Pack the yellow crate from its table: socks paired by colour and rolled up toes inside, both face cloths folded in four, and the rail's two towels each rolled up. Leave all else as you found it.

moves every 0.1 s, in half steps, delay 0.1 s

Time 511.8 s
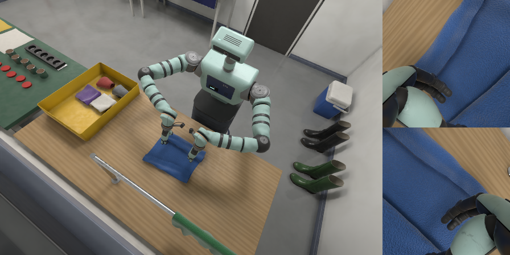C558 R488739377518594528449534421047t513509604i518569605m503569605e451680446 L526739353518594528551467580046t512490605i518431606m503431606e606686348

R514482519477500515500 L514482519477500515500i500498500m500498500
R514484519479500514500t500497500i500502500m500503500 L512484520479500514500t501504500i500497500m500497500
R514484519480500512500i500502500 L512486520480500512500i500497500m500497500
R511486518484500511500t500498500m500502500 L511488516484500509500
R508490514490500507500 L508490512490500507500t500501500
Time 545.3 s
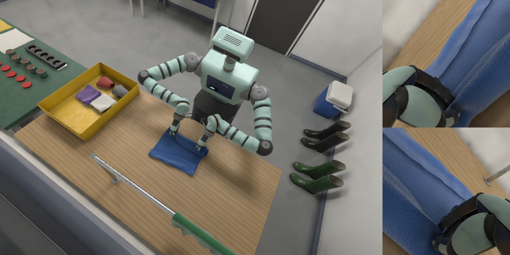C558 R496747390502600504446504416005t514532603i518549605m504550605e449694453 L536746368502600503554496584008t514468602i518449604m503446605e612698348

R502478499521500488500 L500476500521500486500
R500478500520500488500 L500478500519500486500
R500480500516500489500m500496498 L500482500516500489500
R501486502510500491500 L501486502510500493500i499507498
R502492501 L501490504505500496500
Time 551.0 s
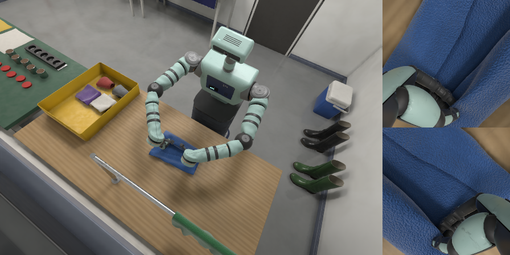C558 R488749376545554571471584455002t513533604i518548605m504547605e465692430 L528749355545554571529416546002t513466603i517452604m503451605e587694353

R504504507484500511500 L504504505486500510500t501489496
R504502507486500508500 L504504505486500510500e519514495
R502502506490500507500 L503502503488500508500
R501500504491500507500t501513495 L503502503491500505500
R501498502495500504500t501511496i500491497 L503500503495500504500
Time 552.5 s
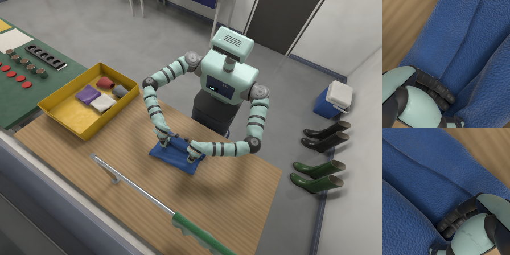C558 R488750376535575556459566436021t512522604i518556605m504556605e458691437 L527750354535576555541434564023t513479604i518444605m503444605e597695350

R493486491493500504500t500498500i500503500m500503500 L495486491491500505500t500501500i500497500m500497500
R493486490493500504500t500494500i500506500m500506500 L493484490491500505500t500505500i500494500m500494500
R493486491491500507500t500497500i500503500m500502500 L493484490493500506500t500502500i500498500m500498500
R496484495490500507500t500494500i500506500m500506500 L496484493491500507500t500506500i500494500m500494500
R499482498490500507500t500497500i500502500m500502500 L499484498490500507500t500502500i500498500m500498500
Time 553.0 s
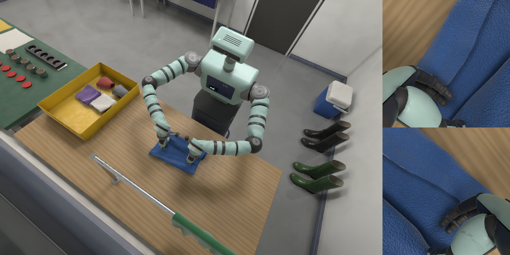C558 R486748373531581549456558432032t512517604i518562605m504562605e457689438 L525747351531581549544442568032t512483604i518438605m503438605e598693350

R501480502486500508500t500494500i500506500m500506500 L503482503486500508500t500507500i500494500m500493500
R503480503482500511500t500497500i500502500m500502500 L504480505482500511500t500502500i500499500m500498500
R506480507482500511500t500493500i500506500m500506500 L504480507482500511500t500507500i500494500m500494500
R507480509482500511500t500498500i500502500m500502500 L507480509482500511500t500502500i500498500m500499500
R507478510482500511500t500493500i500507500m500507500 L507480510483500513500t500507500i500493500m500494500
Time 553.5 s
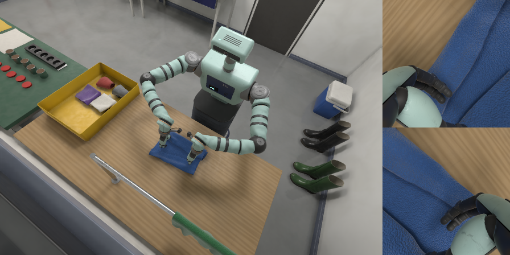C558 R486743373523590536451543424046t512510604i518569605m504568605e453686443 L526743351523590536549457576045t512489605i518432605m503432605e603691348

R508478512483500513500t500498500i500502500m500502500 L507478510483500513500t501502500i500498500m500498500
R508478514483500513500t501493500i500507500m500507500 L510476514482500511500t501507500i500493500m500493500
R511476516482500511500t501498500i500501500m500502500 L511476516482500511500t500502500i500498500m500498500
R511476518482500511500t500493500i500506500m500507500 L511476518482500511500t500507500i500493500m500493500
R512476520482500511500t500498500i500502500m500502500 L512476520482500511500t500503500i500498500m500498500
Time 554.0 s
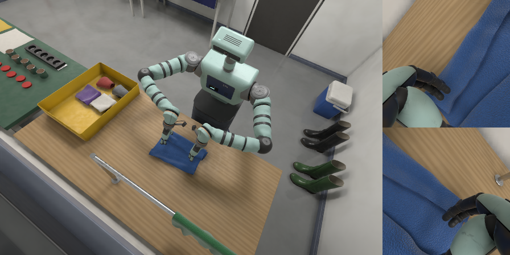C558 R488738376512597520447523418058t513504604i518574605m504575605e450683448 L527738354512597520553477582057t513495605i518426606m503426605e608688347

R512476520482500511500t500494500i500506500m500506500 L514476519482500511500t500507500i500494500m500493500
R514478519486500510500t500498500i500502500m500502500 L512478520484500509500t500503500i500497500m500497500
R513482515490500507500t500495500i500505500m500505500 L511482518490500507500t500505500i500495500m500495500
R510486512491500505500 L510486514493500506500
R505490509
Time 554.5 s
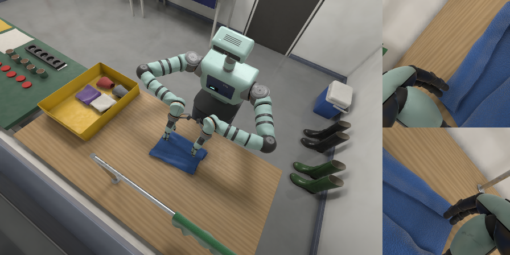C558 R491733380503600506446507416071t513498604i518581606m504581605e449680451 L530733358503600506554494584072t513503605i518418606m503419605e611685347

hold
L501496502
hold
R502498501t500499500i500501500m500501500 L503498503498500501500t500501500i500499500m500499500
R506504507499500502500 L504504507496500501500
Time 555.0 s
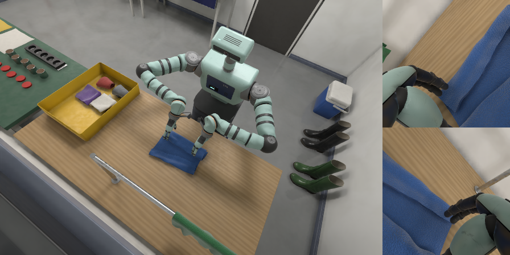C558 R491732380503600505446505416074t513496604i518583605m503583605e449680451 L530732358502600505554495584074t513504605i518417606m503418605e611685347

R507512510497500503500t500498500i500502500m500502500 L507512510496500501500t500502500i500498500m500497500
R508520514495500504500t500498500m500502500 L508520512495500504500
R511524516493500504500t500498500i500502500m500502500 L508524514493500504500t500503499i500498499m500497500
R511526516493500506500t500498500i500502500m500503500 L510524514493500504500i500498499m500498500
R511528516493500506500t500498500 L510526514493500504500t500503499i500497499m501497500
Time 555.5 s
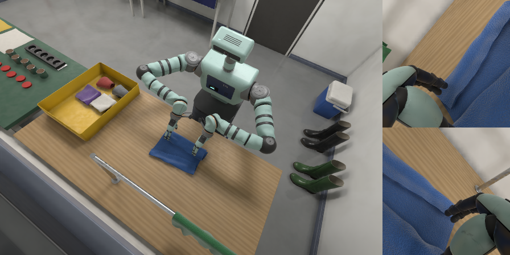C558 R493738383500600500446500416080t512493604i518586605m503585605e449684451 L532738361500600499554501584080t512507604i518415605m503414605e612689347

R510526512493500504500t500498499i500502499m500503500 L507526510493500504500
R507526509493500504500 L505526509495500504500
R504526505 L504524505m500499500
R503524503 L503524503498500501500
R503522503 L501524504
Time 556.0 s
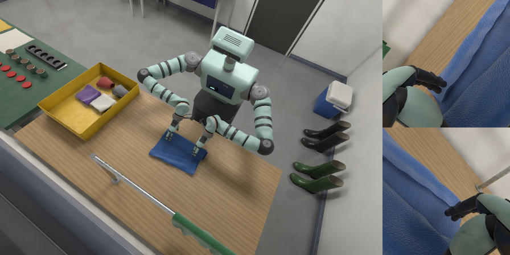C558 R494746385496600495446494416081t512491603i518585606m503588605e449690451 L533745363497600495554506584081t512509603i518412604m504412605e612695348

R502522501 L501524504
R501520502 L502520501
R501518502 L502516501
R501514502 L501512502
R503508503t500501501i500502500m500499500 L501508504t500499501i500501501m500501500
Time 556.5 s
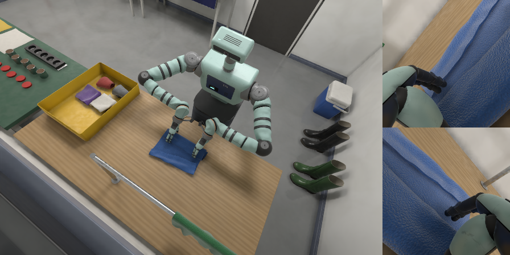C558 R494752385496600495446494416081t512491603i518585606m503588605e449695451 L533752363497600494554506584081t512509603i518412604m504412605e612700349

R504502507498500501500 L504504507499500502500
R507498510497500503500t500503501i499500500m500497500 L507498510497500503500t500497501i500503501m500503500
R508498512497500503500i500499500 L508496512497500503500t500494502i500503501m500501500
R510498512497500503500t500503501i500497500 L508498512497500503500t500490502i500504501m500502500
R510496512495500504500t500504501i500498500 L510498512496500501500t500498500i500501500m500503500
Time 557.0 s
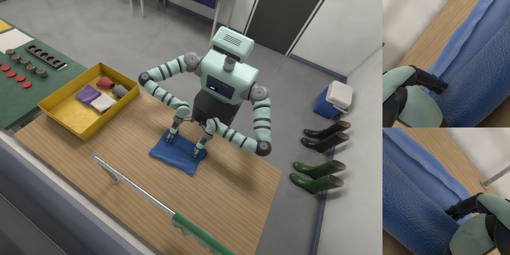C558 R495753387495600493446491416080t512493604i518585605m503586605e450696451 L534753365495600492554509584079t512505605i518416606m504414605e612701349

R508496512t500509501i500496501m500498500 L510498512494500502500t500498501m500502500
R508498512497500503500t500502500i500499500m500499500 L508498512495500504500t500502499i500498499m500502500
R510498512497500503500t500503500i500496500m500498500 L508496512497500503500t500499499i500503499m500504500
R510498512496500501500t500498499i500499499m500498500 L508496514497500503500t501500500i500501500m500501500
R508498512496500501500t500499500i500499500m500499500 L508498512t500494501i500504501m500503500
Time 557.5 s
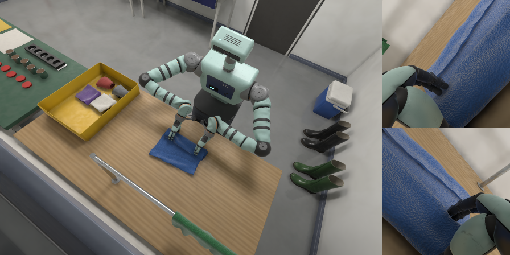C558 R497753390492599489447487416072t512499605i518582605m503584605e450697451 L536753367493599489554513583073t513502605i518417606m504417605e613703349

R508498512495500504500t500506500i500497501m500497500 L508498512496500501500t500498500i500503500m500504500
R508498512t500502500i500497500m500495500 L508498512494500502500t500496500m500502500
Rt500503500i500496500m500498500 Lt500492500i500506500m500503500
R503496503t500498499i500501499m500498500 L503498503t500501499i500501499
Rt500502500i500499500m500498500 Lt500498500i500503500m500503500
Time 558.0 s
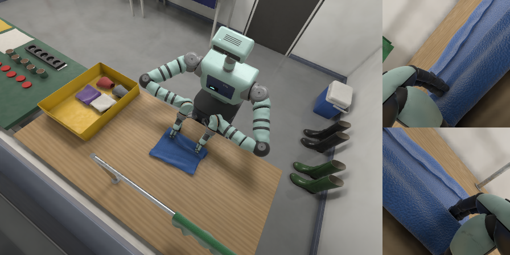C558 R498753392491599486447484417065t513502605i518577605m504580605e450699452 L537753370491598485553517583061t513495605i518423606m504421605e612705350

Rt500509500i500495500m500496500 Lt500505499i500498500m500501500
Rt500499500i500499500m500499500
R501498502499500502500t500499500i500499500m500498500 L501496502501500502500t500502500i499500500
R500498500495500504500m500498500 L501496502497500505500t500495500i500504500m500502500
R500498500491500505500t500502500i500497500m500497500 L500498500495498505500t500497500i500502500m500503500
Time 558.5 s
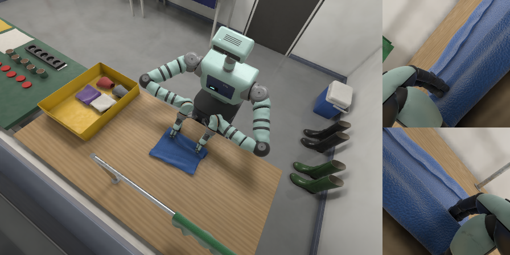C558 R498753392490598486447482417061t513503605i518576605m504577605e450700452 L537753370490598485553518583064t513499605i517423606m504422605e613705350

R500498500491500505500t500501500i500498500m500499500 L499498498493498506500t500499500m500501500
R499498498491500507500t500507500i500495500m500498500 L498498501491500505500t500494500i500504500m500503500
R499500498491500507500t501513500i500492500m500496500 L498498501491500505500t500498500i500502500
R498500499491500505500t501512500i500493500 L499498498491500507500t500496500i500504500m500505500
R498500499491500507500t501515498i500491499m500494499 L499498496491500507500t500496500i500504500m500505500
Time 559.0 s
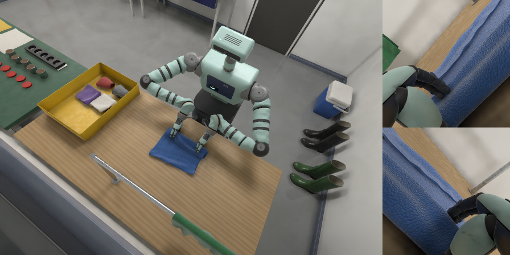C558 R498753391486596478448474419049t513510605i518569605m504573605e450702452 L537753369486596478551526582055t513494605i518427606m504426605e613708351

R499500498491500507500t501515497i500489498m500491499 L499500496491500505500m500505500
R499498498491500507500t500513497i500489498m500491499 L499500498491500505500t500496500i500504500m500505500
R499496498491500507500t500510498i500491499m500491499 L499500498491500507500t500496500i500505500m500505500
R499498498491500505500t500504500m500494500 L499502498491500507500t500495500i500505500m500505500
R499498498491500505500t500501500m500496500 L499502498491500505500i500505500m500505500
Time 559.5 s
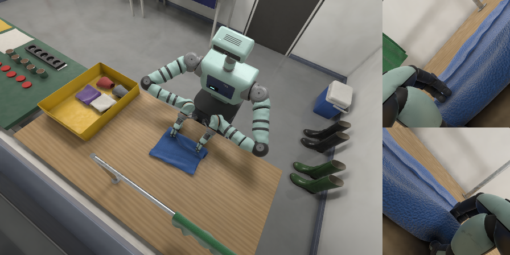C558 R497753390481593470450465421019t514527602i518556604m504561604e451705453 L536752368481594471550535579044t513490604i518433606m504434605e613710351

R499498498491500507500t500499501i500499501m500497501 L498502499491500505500t500496500i500504500m500504500
R498498499491500507500t500499501 L497500497491500507500t500496500i500506500m500505500
R498498499491500505500 L499500496491500507500t500496500i500504500e496502501
R499498498491500505500t500502500i500497500m500497500 L499500498490500507500t500496500i500505500m500505500
R499498498493500506500t500505499i500495499m500496499 L499500498489500505500t500496500
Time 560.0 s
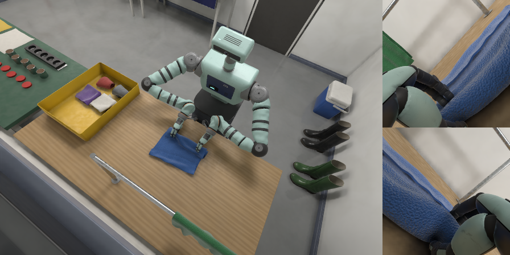C558 R496753389476590463452456424018t513526603i518555605m504558605e452708453 L535753367476590464548543576030t513483604i518441606m504440605e613712352

R500498500493500506500t500507498i500494498m500496499e503500495 L499500498491500505500t500496500i500505500m500505500
R500498500491500505500t501511497i500491498m500495499 L499498498491500507500
R499496498491500505500 L499498498493500506500t500496500
hold
Rt500507498m500497499 L501498502498500501500t500496499i500505499m500502499
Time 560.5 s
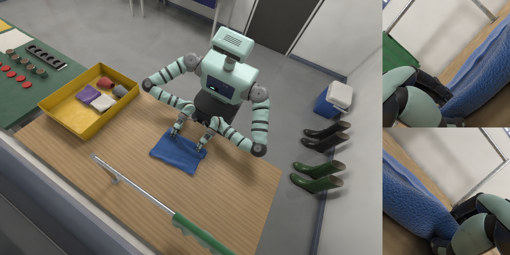C558 R496753388472586457454449428010t514530603i518551605m504554604e452709453 L535753366472586458546551573021t513479604i518445606m504445605e613713353

R502498501t500505499i499495498 Lt500490497i500509497m500505498
Rt499502500i499497499m500498500 Lt501487497i500510497m500506498
Rt499501500i500498499m500499500 Lt500491498m500504499
Rt499500500i500498500 Lt500495499i500504499
Rt499500500i500499500 L500498500t500498499
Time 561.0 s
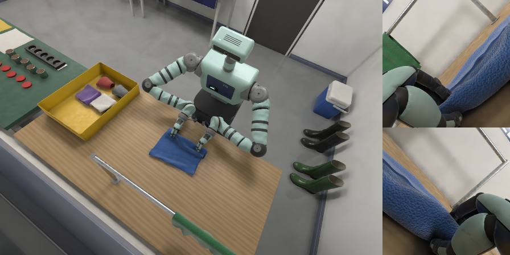C558 R496753388472586456454448428013t513527604i518552605m504553605e452710453 L535753366472586457546551572010t513472603i518451604m504449604e613713353

Rt499499500 Lt500499500i500503500m500502500
L500498500t499500500i500502500m500501500
Rt500499500i500499500 Lt499501500i500501500
hold
Rm500500501
Rm500500501 Lt500499500
R501496502t500500501i500501500 L500496500i500499500m499499500
R501494502499500502500t500499501i500502500m500501500 L500494500498498501500t500500501i500496501m499498501
R501492502497500503500t500496501i500506500m500504500 L499492498497498503500t500504501i500491501m500493501
R501492502496500501500t500499500i500502500m500501499 L497492497495500504500t500501500i500495500m500496500
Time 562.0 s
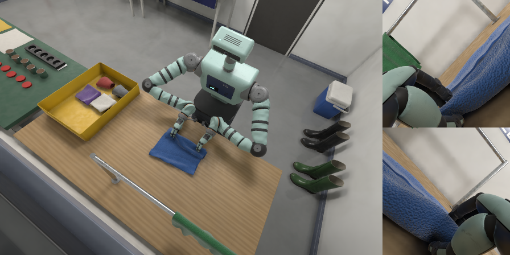C558 R496752388471585456454447428017t513524605i518554605m504554606e452710453 L535752365472585456545552572016t513476604i518449605m503448605e613714353

R500492500496500501500t500494500i500506500m500505500 L496492495t500506500i500492500m500493500
R502494499495500504500t500499500i501500500m500500499e501508504 L496494495496500501500t499500500i500499500m500499500
Rt500494500i500505500m500506500e502508506 L496496495496500501500t500505500i500494500m500495500
R501496502500500500500t500500499i500500499m500501500 L496496495t500501500i500499500m500499500
R498496501505500496500t500495500i500505500m500506500 L496496495505500496500t500505500i500495500m500495500
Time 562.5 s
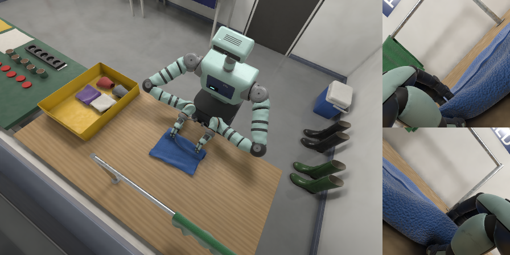C558 R496751388470583453455444430027t513519605i518559606m504559605e453711454 L533751363470583453545555570028t513481605i518441606m503441605e612712353

R497498497512500492500t500499500i500501500m500501500 L498498494512500492500t500501500i500499500m500499500e495476491
R498498494516500489500t500496500i500504500m500504500 L498498494516500491500t500503500i500496500m500496500
R499496496516500489500t500499500i500501500m500501500 L496498495516500489500t500501500i500499500m500499500
R497498497516500489500t500497500i500503500m500502500 L496498495516500489500t500503500i500498500m500498500
R496500495516500489500t500499500i500501500 L496500495516500489500
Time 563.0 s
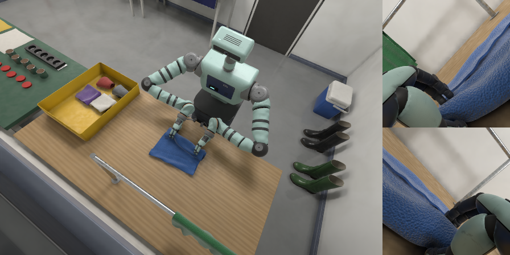C558 R495752387476590463452455425034t513516605i518562605m503563605e451707453 L532752362476590462548544576035t512484605i518437606m503437605e612707351

R496500493516500489500t500498500i500502500m500501500 L496500495516500489500t500503500m500499500
R496500493516500489500m500501500e494470493 L496500495518500489500i500499500m500499500e496472493
R496500493516500489500 L496500493516500489500t501502500
R494500493516500491500t500501500i500499500m500499500 L496500493514500492500t501499500i500501500m500501500
R497498497507500496500t500505500i500498500 L498500499507500496500t501495500i499504500
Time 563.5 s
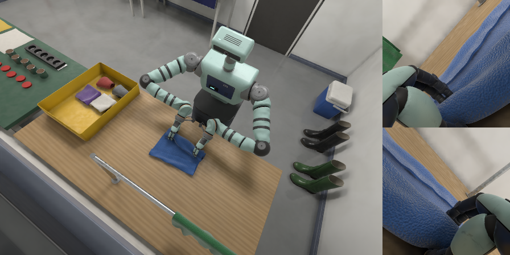C558 R494753385485596477448473419038t513514605i518564605m503564605e450700452 L531753360486596477552527581039t512487605i518436606m503436605e611701349

R502498499496500501500t500502500i500499500 L501498502497500503500t500490499i499506499m500503499
R502496501491500505500t500502500i500499500m500499500 L502498501491500507500t501485498i499509498m500505499
R501496502490500507500t500507499i500495500m500497500 L502498501491500507500t501483496i500511497m500506498
R501498502490500507500t501513498i499491499m500495499 L501498502491500505500i500510498m500506499
R502496501491500507500t501517496i499489498m500494498 L501498502489500505500t500491498m500505500
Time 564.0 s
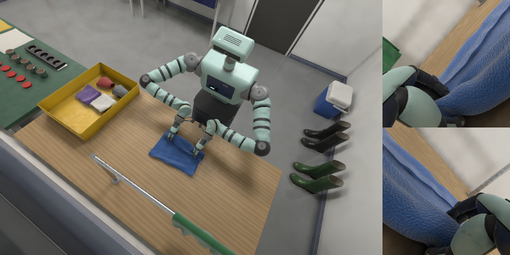C558 R493753385484596475448471420032t513518605i518562605m503562605e450701452 L531753360484596476551529581020t514475603i517444604m503441604e611702349

R503496503491500507500t501514496i500490497m500493498 L501496502490500507500i500506499
R503498503490500507500t501510497i500492498m500494499 L501496502491500507500t500494499i500506499m500503500
R502498501490500507500 L502498501491500507500t500493498i500507498m500503499
R501496502491500507500t501508498 L503498503490500507500i500508498m500504499e496506501
R501496502491500507500t501509497i500492498m500496499e501504498 L501498504490500507500t500492498
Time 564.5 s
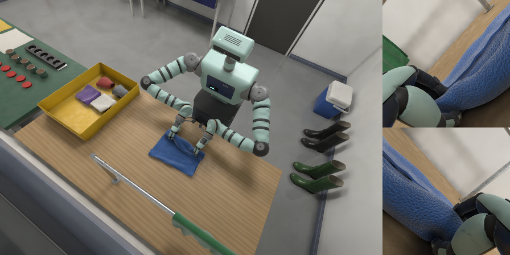C558 R494753385478591466451460423013t513529602i518555604m503555604e451705453 L531753360478592466549540577010t514469602i518447604m503446604e611705350

R501498502489500505500m500496499 L501496502491500505500
R501496502493500504500t502508497i500493498m500496499 L502496501495500504500m500503500
R501498502t502508498 Lt500494498
Ri499493498 L501498502498500501500t500496499i499507499
L500498500t499498500i500506499m500502500
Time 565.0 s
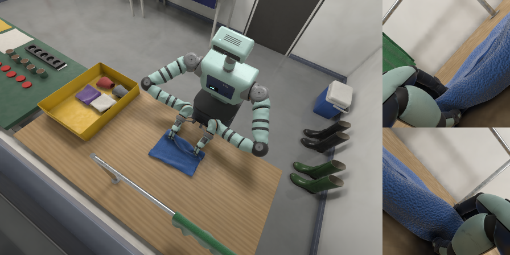C558 R493753385475589461452454425009t512531602i518552604m503553604e451706453 L531752360475589461547546575009t514469602i518447605m503447605e611707351

Rt501506499i499494499 Lt499499500i500505499
hold
Rt502505499i500495499m500497500 Lt499499500i500504499
Rt501503499i500496499 Lt499500500i500503499
Rt501501500i500497499m500498500 L501496502498500501500t499500500i500502499m500501499
Rt501499501i500498500 L501492502497500503500t499501501i499500500m500499500
Rt501499501i500499500m500499500 L501488502493500504500t499506501i500495500m500495500
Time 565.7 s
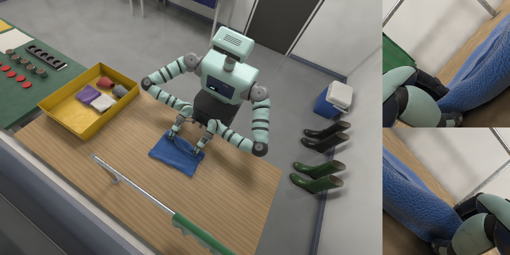C558 R493753385475589461452454425011t512529604i518553605m503553605e451706453 L531752360474588460547547574013t514473604i518448605m503448605e611707351

Rt501499500 L502486501491500505500t499503500i500498500m500498500
L503486503491500507500t499508500i500493500m500494500
L501486504490500507500t500503500i500499500m500499500
Rt500501500 L501490502490500507500t500506500i500494500m500494500
Rt500501500 L501492502490500507500t500501500i500499500m500499500
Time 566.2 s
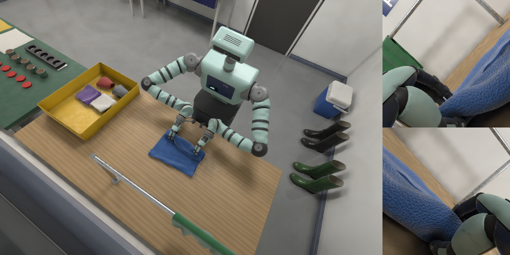C558 R493753385475589461452454425013t513527604i518553605m503553605e451706453 L531749360470583452544556570026t513480604i518442605m503442605e612709351

L500494500494500502500t500505500i500494500m500494500
R502496501 L499496496503500497500t500501500i500499500m500499500
L496496493510500493500t500506500i500494500m500494500
L494496493514500492500t500501500i500499500m500499500e493472491
Rt500501500 L494498493514500492500t500506500i500494500m500494500e493470491
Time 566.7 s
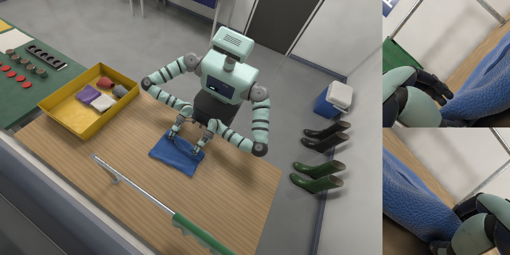C558 R493753385475589461452454425013t513527604i518553605m503553605e451706453 L530749358472585455545553571036t512485604i518437605m503436605e611708351

L495498491512500490500t500501500i500499500m500498500
L495498491512500490500t500506500i500494500m500494500
L495498491514500492500t500501500i500499500m500498500
L496498495516500491500t500507500i500494500m500495500
L497498497516500489500t500504500i500499500m500499500
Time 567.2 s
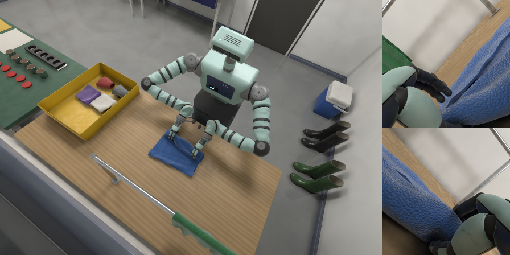C558 R493753385475589461452454425014t512526604i518553605m503553605e451706453 L529749356480593468550538578046t512490605i518431605m503431605e611701349

L497502497518500489500t501509500i500494500m501495500
L499506496521500486500t500502500i500499500m501499500e497476497
L499508498521500486500t500501500i500497500m500497500
L500508500520500488500i500499500m500499500
L500506500516500489500t500499500
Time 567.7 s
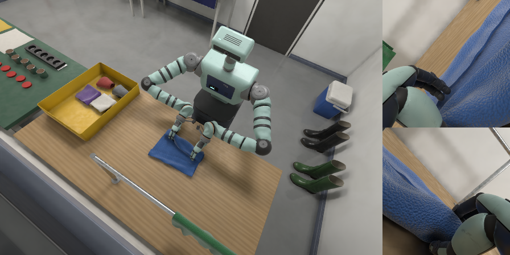C558 R493753385475589461452454425014t512526604i518553605m503553605e451706453 L528752355490598484553519583056t513495605i518427605m504427605e610696348

L500504500512500492500i500501500m500501500
L501502502t500498500
L504500505497500503500t500493500i500504500m500502500
L504498507493500504500t500497500i500503500m500503500
L504496507491500505500t500498500i500501500m500501500
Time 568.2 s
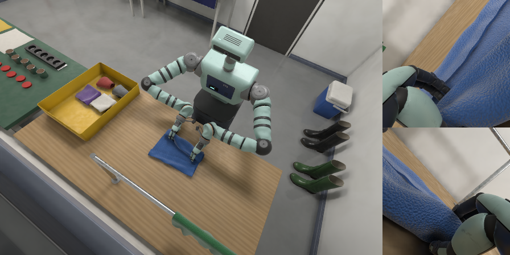C558 R493753385475589461452454425014t512526604i518553605m503553605e451706453 L529753356493599489553513584050t513491605i518430605m504429605e610696348

L504496507491500507500t500494500i500505500m500504500
L504498507491500507500t500497500i500503500
L505498505491500505500t500496500i500505500m500505500
L505496505491500505500t500496500i500505500m500505500
L504496507493500506500i500505500m500505500e498504501
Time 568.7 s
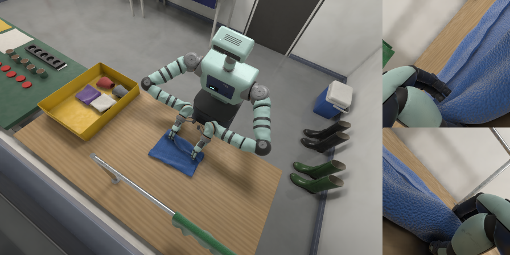C558 R493753385475589461452454425014t512526604i518553605m503553605e451706453 L529753357488597481552523582040t513487605i518435606m504434605e611699349

L504498507493500504500t500496500i500505500m500505500e498504501
L504498507491500505500t500496500i500505500m500505500e498508501
L504496507491500507500t500496500i500505500m500505500
L504498507491500507500t500495500i500505500m500505500
L505498505491500505500t500495500i500505500m500505500
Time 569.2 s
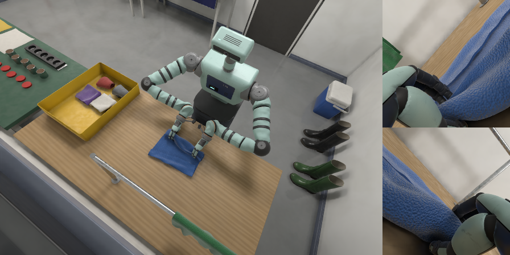C558 R493753385475589461452454425014t512526604i518553605m503553605e451706453 L530753358483595473551532580029t513483605i518442606m504441605e610701349

L505498505493500504500t500495500i500504500m500505500
L504498507493500504500t500494500
L504498505495500504500t500493498i500505498m500502499
Lt501487496i499510497m500504498
Lt501487496i499510497m500505498
